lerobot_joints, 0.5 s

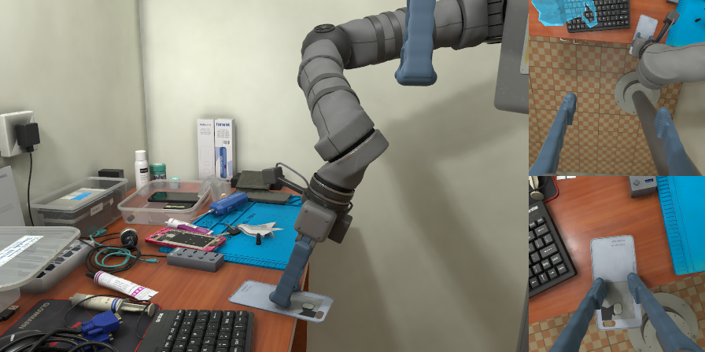R joints 80 8 -112 90 -148 92 -87, 523 2 22, 31 -16 -94, -46 -89 0, 35. L joints 113 41 -93 119 -106 113 -163, 415 142 353, 0 0 -100, -40 -92 0, 124. Camera 642 593 359, -14 -96 -25, -99 14 0
{"right_j1.pos": 79.6, "right_j2.pos": 7.7, "right_j3.pos": -111.6, "right_j4.pos": 90.4, "right_j5.pos": -148.0, "right_j6.pos": 92.0, "right_j7.pos": -87.3, "right_grip.pos": 28, "left_j1.pos": 112.8, "left_j2.pos": 41.3, "left_j3.pos": -93.3, "left_j4.pos": 118.7, "left_j5.pos": -106.1, "left_j6.pos": 112.5, "left_j7.pos": -163.3, "left_grip.pos": 100}

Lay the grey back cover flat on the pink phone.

{"right_j1.pos": 76.7, "right_j2.pos": 10.1, "right_j3.pos": -103.7, "right_j4.pos": 85.2, "right_j5.pos": -127.6, "right_j6.pos": 87.1, "right_j7.pos": -96.5, "right_grip.pos": 73, "left_j1.pos": 112.8, "left_j2.pos": 41.3, "left_j3.pos": -93.3, "left_j4.pos": 118.6, "left_j5.pos": -106.1, "left_j6.pos": 112.5, "left_j7.pos": -163.3, "left_grip.pos": 100}
